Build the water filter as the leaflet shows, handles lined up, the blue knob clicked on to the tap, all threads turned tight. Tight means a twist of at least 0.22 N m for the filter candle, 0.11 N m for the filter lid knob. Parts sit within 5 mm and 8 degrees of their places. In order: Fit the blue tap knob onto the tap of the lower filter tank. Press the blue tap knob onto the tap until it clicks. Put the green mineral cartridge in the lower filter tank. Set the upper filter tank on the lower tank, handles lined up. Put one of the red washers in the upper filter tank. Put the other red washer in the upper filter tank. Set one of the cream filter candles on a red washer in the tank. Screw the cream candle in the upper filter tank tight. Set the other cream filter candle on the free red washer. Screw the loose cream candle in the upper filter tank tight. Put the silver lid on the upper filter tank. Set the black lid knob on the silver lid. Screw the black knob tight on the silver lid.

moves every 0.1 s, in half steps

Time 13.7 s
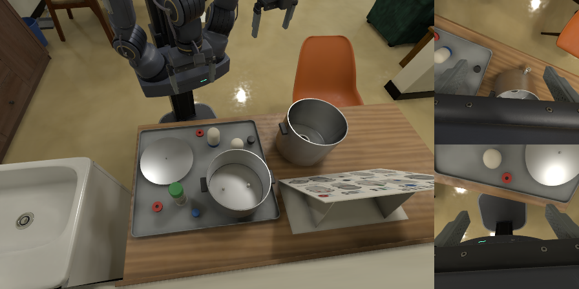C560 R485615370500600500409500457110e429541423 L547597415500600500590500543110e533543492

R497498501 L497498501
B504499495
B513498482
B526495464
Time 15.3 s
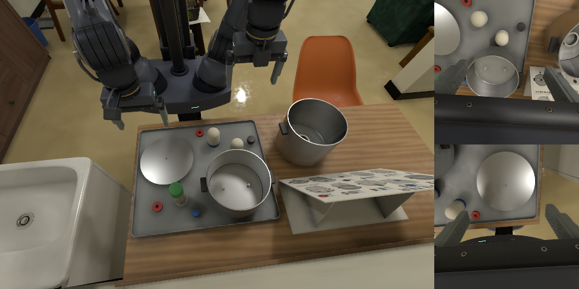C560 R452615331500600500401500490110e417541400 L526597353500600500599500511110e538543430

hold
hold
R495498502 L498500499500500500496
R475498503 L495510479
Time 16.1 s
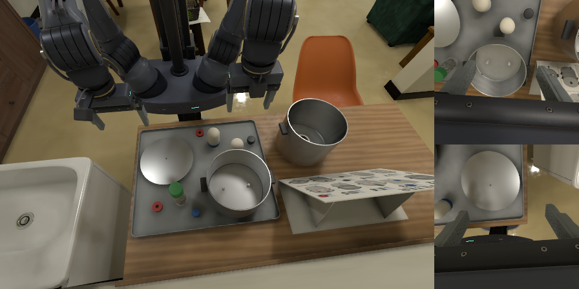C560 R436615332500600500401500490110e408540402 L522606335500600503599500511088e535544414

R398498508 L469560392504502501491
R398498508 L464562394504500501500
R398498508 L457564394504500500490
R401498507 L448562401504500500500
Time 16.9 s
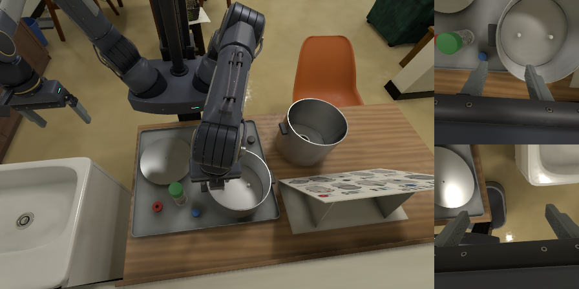C560 R397615334500600500401501489110e390541411 L501631297499599511600500509053e517568368

R445498504 L418584445503500499496
R471498504 L434598455502500501500
L448610467
L469612480
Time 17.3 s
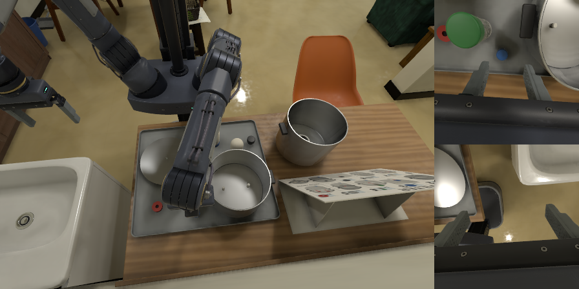C560 R389615334500600500401500490110e388542412 L486654287499599514600500509049e505588356

L483606489500502500500
L493584495
L498564499
L502530501
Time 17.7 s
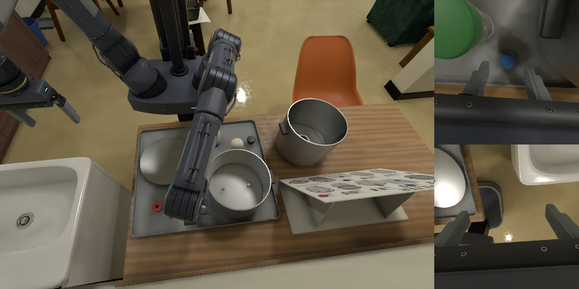C560 R390615334500600500401500490110e388542412 L484671286499599514600499508049e503597352

L501510503
L501498503
hold
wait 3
R502496505 L502496505
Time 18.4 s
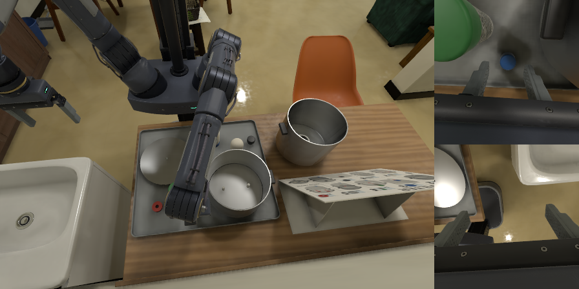C560 R390615334500600500401500490110e388542412 L484671285499599514600499509049e503598352

hold
hold
hold
L503516503499498502500
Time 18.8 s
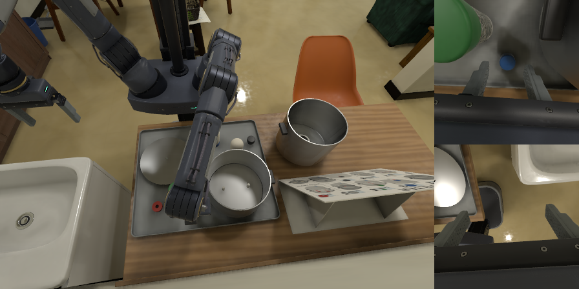C560 R390614335500600500401500490110e388542412 L484671286499599514600500509049e503597352

L504532506
L504542506
L503542503
L501536503
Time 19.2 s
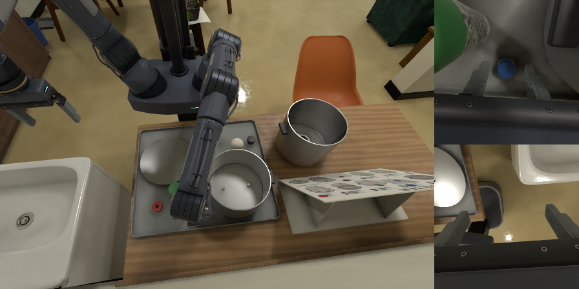C560 R390614335500600500401500490110e388542412 L485680286498599514600500509049e504599352

L501528503
hold
hold
L501498503
L501500503500500500460
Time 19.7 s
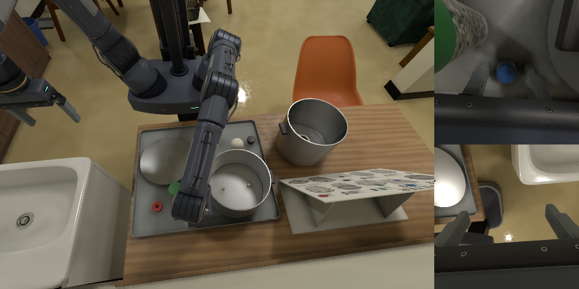C560 R390614335500600500401500490110e388542412 L484683286499599514600500509049e504601351

L501500503500500500460
L501498503500500500460
hold
L501498503500500500466
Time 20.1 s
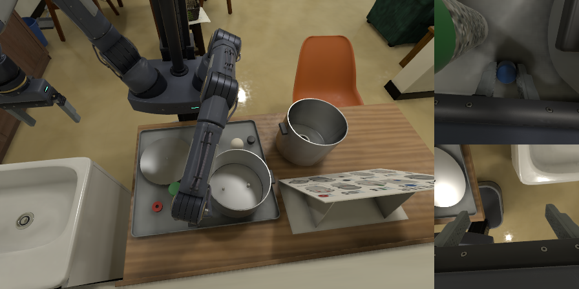C560 R390614335500600500401500490110e388542412 L484683286499599514600500509027e504601351

hold
hold
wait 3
L501472503
L503444503
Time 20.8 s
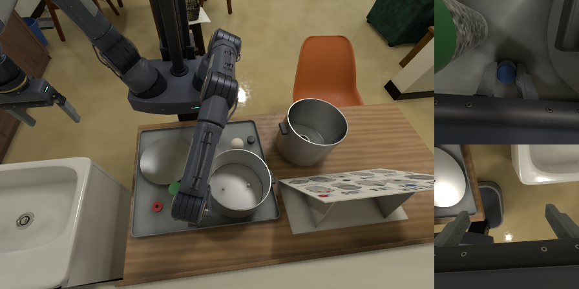C560 R390614334500600500401500490110e388542412 L485681286499599514600500509026e504601351

L507410505500496500500
L511392511500492500500
L523376518500484500500
L537378527500474500500
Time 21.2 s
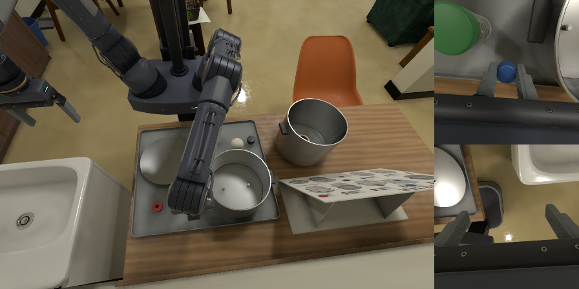C560 R390614335500600500401500490110e388542412 L487660288498599513599500516026e506588355

L556392539500462500500
L571406549502452501500
L587424557502440501500
L598442563500432500500
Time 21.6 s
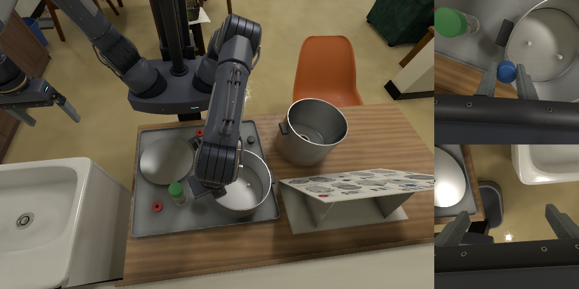C560 R390614335500600500401500490110e388542412 L501640297493599512588500548026e517570367

L602464569500428500500
L606478571500426500500
L605486572502426501500
L602488575502426501500
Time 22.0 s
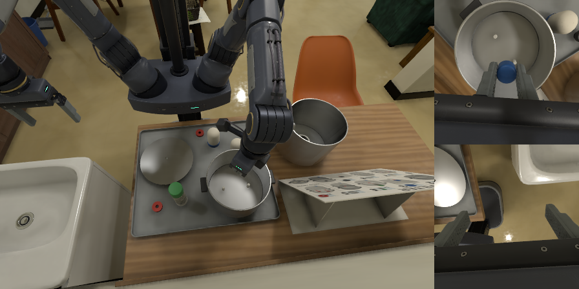C560 R390614335500600500401500490110e388542412 L522635311488599507552501585026e529557383

L603490583501424498500
L600490586501422498500
L595490588500422500500
L591490593500422500500
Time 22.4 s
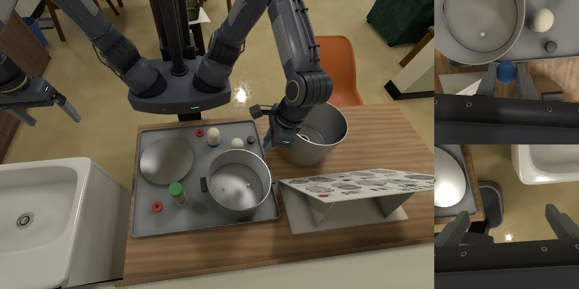C560 R390614335500600500401500490110e388542412 L543633328486599499498500600026e536548401

L584490594501424498500
L585490601503422499500
L580490604500424500500
L575490606500426500500
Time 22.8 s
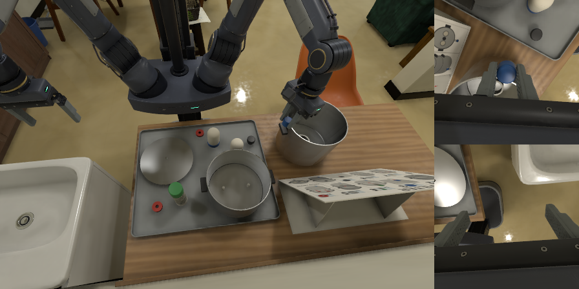C560 R390614335500600500401500490110e388542412 L561631349488599492445500584026e539544420

L570492608500424500500
L571494611503424499500
L567496609503426499500
L567502609501426498500
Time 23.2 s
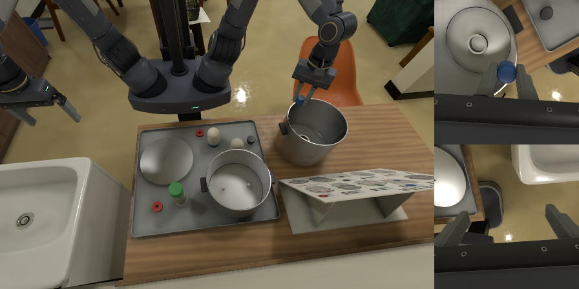C560 R390614335500600500401500490110e388542411 L576630371494599487410500543026e539543439

L562512605500430500500
L557522592500440500500
L538532564502458501500
L521538536501476498500
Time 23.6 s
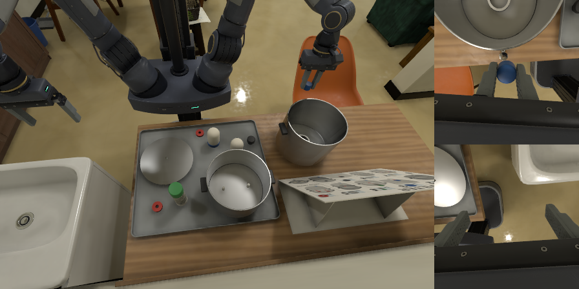C560 R390614335500600500401500490110e388542411 L587634390499599486400500501026e537544448

L508526514501490498500
hold
hold
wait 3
L498500499
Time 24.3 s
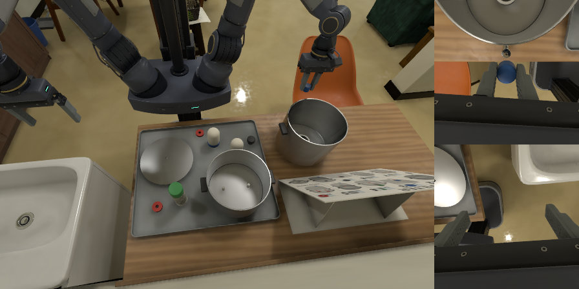C560 R390614335500600500401500490110e388542411 L588638391501599486400500497026e537543446

hold
hold
hold
L499518504
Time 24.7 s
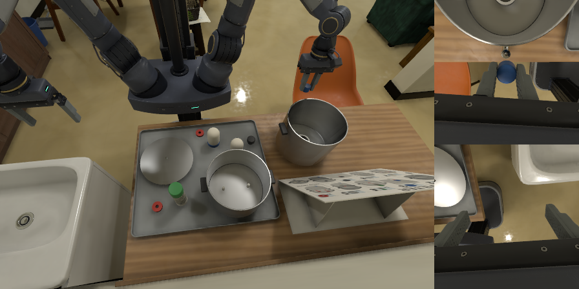C560 R390614335500600500401500490110e388542411 L588638391501599486400500497026e537543446

L500540504
L500564504
L499576502
L497584501500500500500
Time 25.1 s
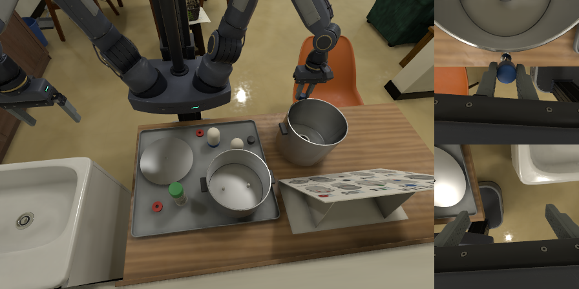C560 R390614335500600500401500490110e388542412 L588652391501599486400500497026e539543436

L499576502
L501560503
L500544504
L499532502
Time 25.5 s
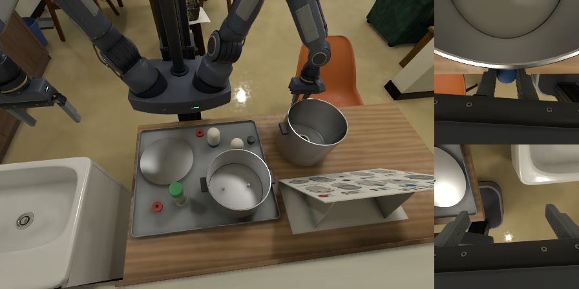C560 R390614335500600500401500490110e388542411 L588665392501599486400500497026e543545422

L497524501
L499514502
hold
hold
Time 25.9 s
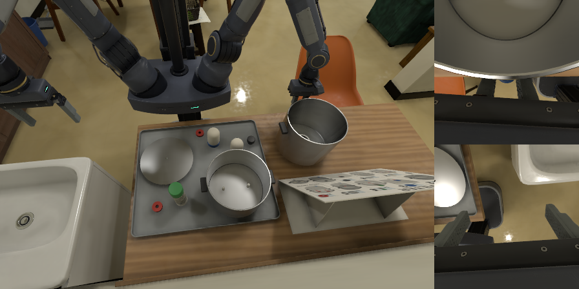C560 R390615335500600500401500490110e388541411 L588666391501599486400500497026e545546420

hold
L499510502
L499514497
L498514495
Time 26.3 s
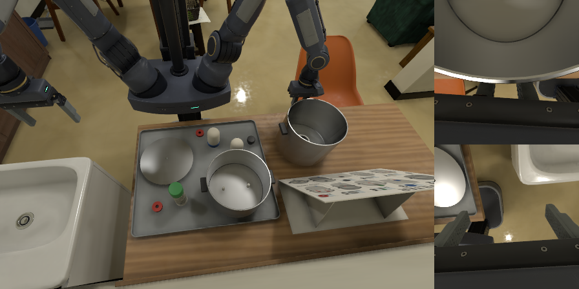C560 R390615335500600500401500490110e388542411 L588667390501599486400500497026e545547419

L500514496
hold
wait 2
L498514493
L499518491
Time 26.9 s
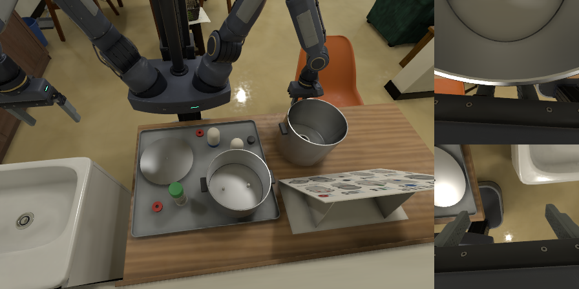C560 R390614335500600500401500490110e388541411 L588667390501599486400500497026e545547418

L499520491
hold
hold
L498522489
L498524489
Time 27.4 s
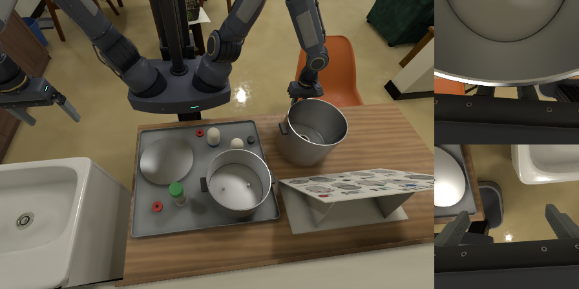C560 R389614335500600500401500490110e388541411 L588668390501599486400501497026e545547417

hold
hold
hold
L497508497
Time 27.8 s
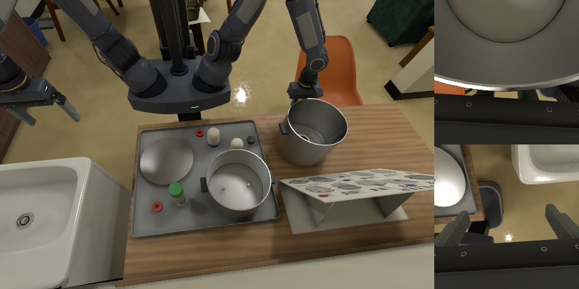C560 R390614335500600500401500490110e388542411 L588668390501599486400501497026e546547417

L499500504499502502510
L499498504
hold
hold
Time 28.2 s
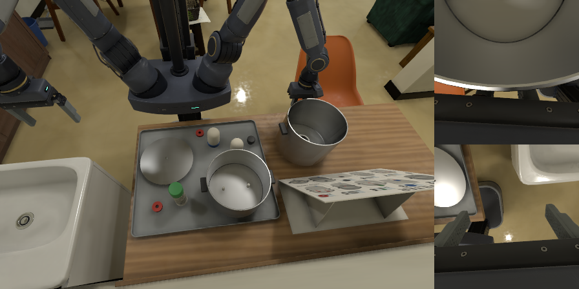C560 R390614335500600500401500490110e388542411 L588668390500599486400500497034e545547418

hold
R499500502
hold
L499498502
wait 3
L498484499
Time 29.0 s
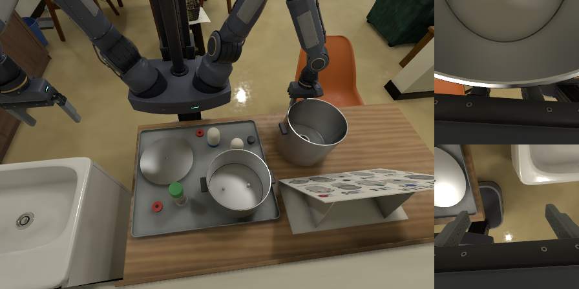C560 R390614334500600500401500490110e388542411 L588668390500599486400500497036e545547418

L499470497
L500464496
L500470496
L499482497
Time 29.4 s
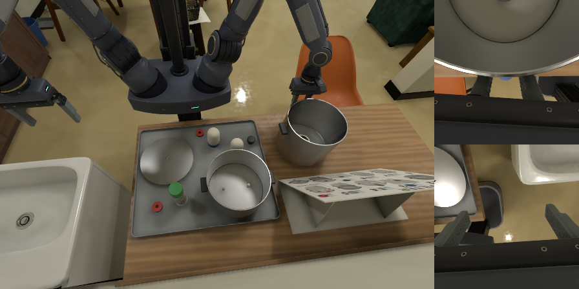C560 R390614335500600500401500490110e388542411 L588662389500599486400500498036e543545423

hold
hold
L501498503500498500464
hold
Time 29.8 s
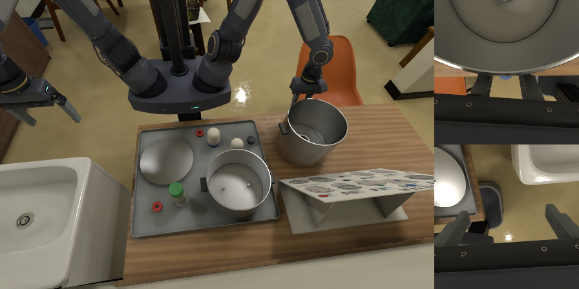C560 R390614334500600500401500490110e388542411 L588661389500599486400500497036e542545423

L499500502
hold
hold
hold
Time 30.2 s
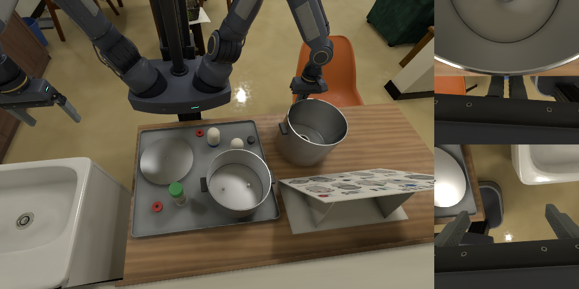C560 R390614334500600500401500490110e388542411 L588661389500599486400500497000e542545423

hold
L499498502
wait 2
L500510500
L499520497
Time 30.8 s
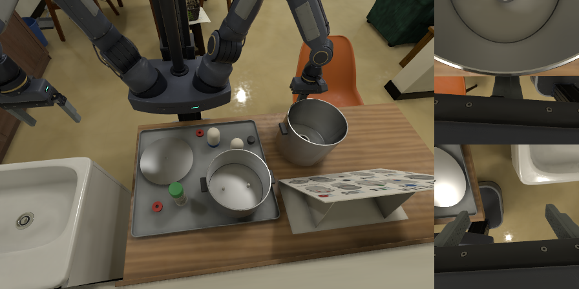C560 R390614335500600500401500490110e388542411 L588662389500599486400500497000e543545422

L500522496
L498528495
L498532495
L497536492
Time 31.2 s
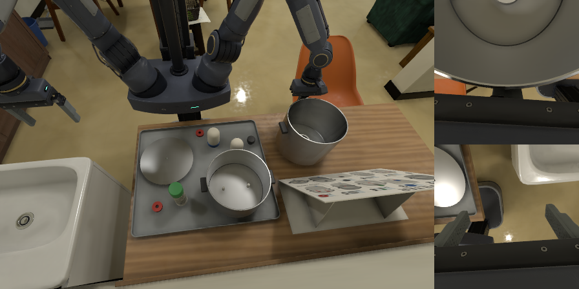C560 R389615335500600500401500490110e388541411 L589663388501599486400500496000e544546420

hold
L497528497
hold
L494526500499502502500
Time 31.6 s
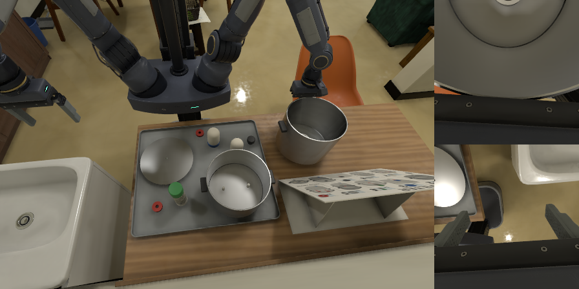C560 R390615335500600500401500490110e388541411 L589664387501599486400501496000e544546418

hold
hold
hold
R525500501498496499486 L494520498
R553500501494492498473 L494514500
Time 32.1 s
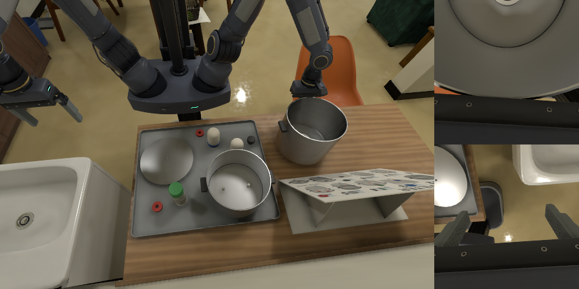C560 R392615335501600499401501488110e388542412 L589664387501599486400501497000e544546419

R585500503491490495500 L496508500
R606502502490486494460 L493502506
R621504502488484493464 L494496510
R630504503486482492465 L494494515
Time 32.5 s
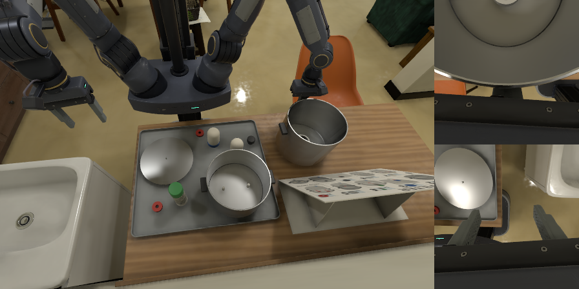C560 R415615334505599491403503478069e388541413 L589663388500599486400500497000e543546420

R633504504486480491500e531492493 L495490513
R636504503485480490480 L494486515
R638504504485480490500
R633506504486482491486
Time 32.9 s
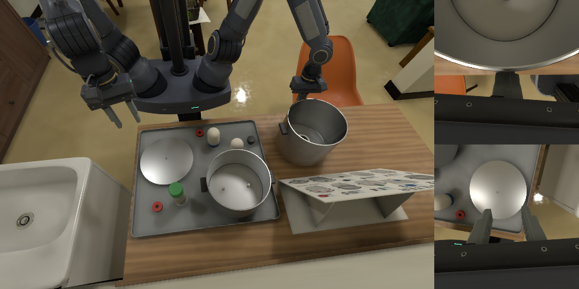C560 R444616335513598483407506463035e396540410 L588661390500599486400500497000e542545424

R636506503486482491500
R635504500485482490486
R637504501485480490500
R636502503485480490486
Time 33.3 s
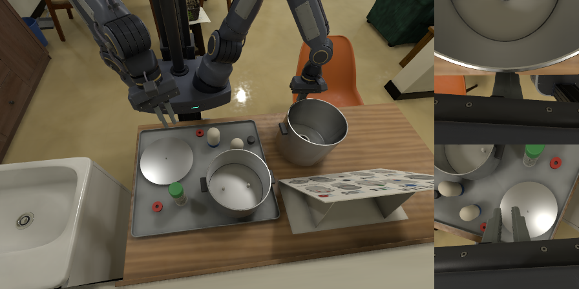C560 R473618335522594475413507450007e408539406 L588661390500599486400500497000e542545424

R634504502484480492500e579506485
R632502502486482492500
R636502503486480491500
R634502502485480490500
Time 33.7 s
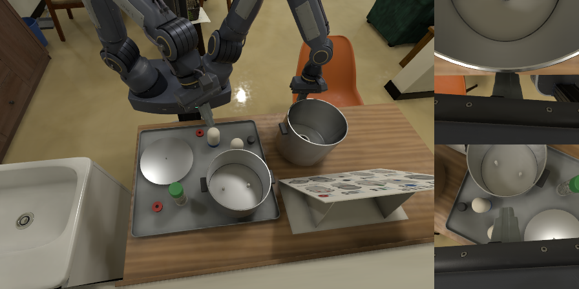C560 R501619335531590470421506438000e425542403 L588661390500599486400500497000e542545424

R632504502485482490500
R634502502485482490500
R634502502485480490500
R632502502485480490500
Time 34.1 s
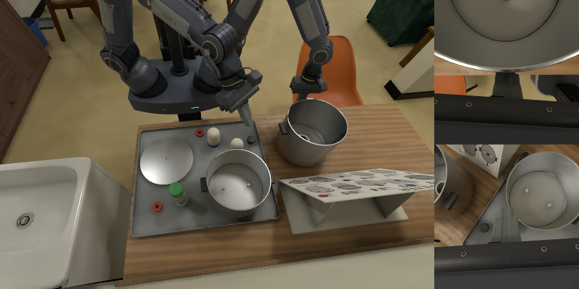C560 R530620336540585465431503428000e442547399 L588661390500599486400500497000e542545424

R632506503486482491500
R628508502488484491500
R615516501490488494500
R598522501493492495500
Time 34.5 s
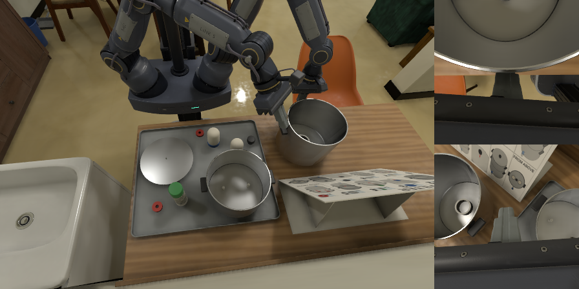C560 R556623336548580464439500421000e459558396 L588661390500599486400500497000e542545424

R592530501
R584534500
R577538500498500499500
R570538501
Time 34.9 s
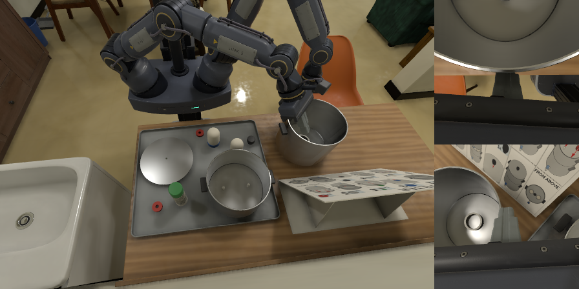C560 R574630336548580463440500420000e473574393 L588661390500599486400500497000e542545424

R544538502
R523534502
R506518500
R499506502
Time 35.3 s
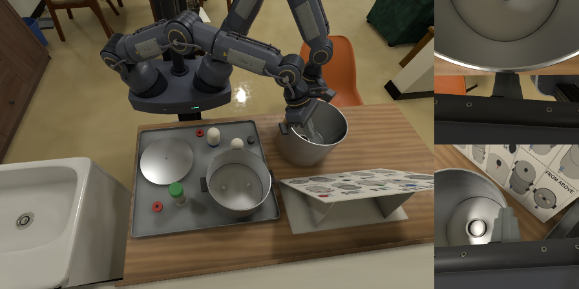C560 R579636336548579463440500420000e479584392 L588661390500599486400500497000e542545424

hold
hold
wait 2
R496498500 L497498503
R493498502 L497496503
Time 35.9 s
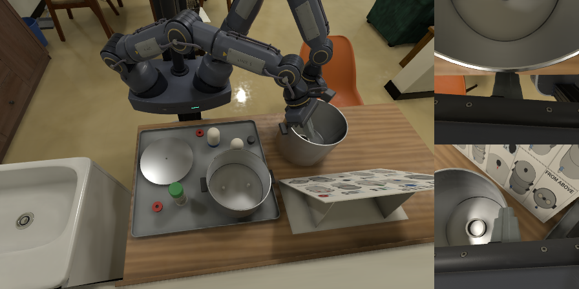C560 R578636336549579463440500420000e479584392 L588661390500599486400500497000e542545424

R493498502
hold
hold
R493508502
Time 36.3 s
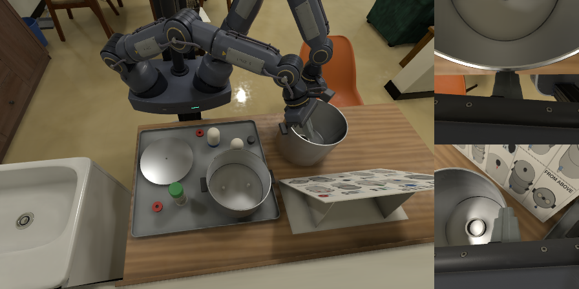C560 R578636336549579463440500420000e479583392 L588661390500599486400500497000e542545424

R490518505499498497500
R492520505
R494514504
R497512503
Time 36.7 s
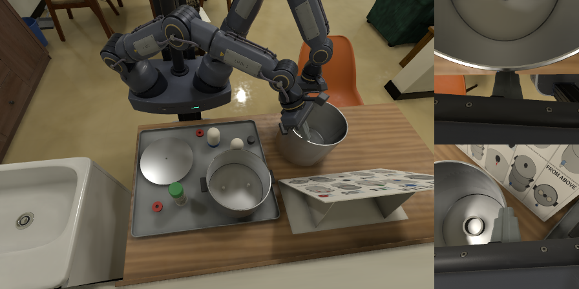C560 R577640337550578463440500420000e478581393 L588661390500599486400500497000e542545424

R497512501
hold
hold
hold
R497510501 L497510501
